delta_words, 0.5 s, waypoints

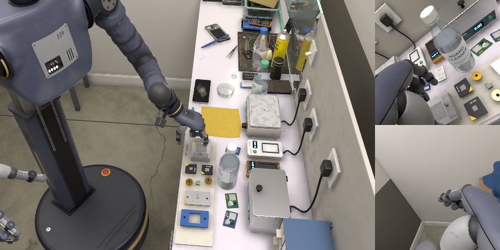R -290 597 350, 83 54 -13, -13 -3 -99, 96, tips 15 -12 123, 21 106 124, 4 106 125, -13 107 122, -28 104 102. L 23 968 807, 2 100 -5, -99 2 11, 48, tips 15 -3 125, 15 -89 126, 6 -44 74, -10 -40 66, -22 -39 60. Base. Camera 1097, 0 74 68, 100 -1 0

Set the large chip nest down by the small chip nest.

R right 0 L right 31 down 31 near 19 tipnear 10 ccw 1 tipright 2 close 26t500483500i500517500m500500500r500500500l500500500 B500500500
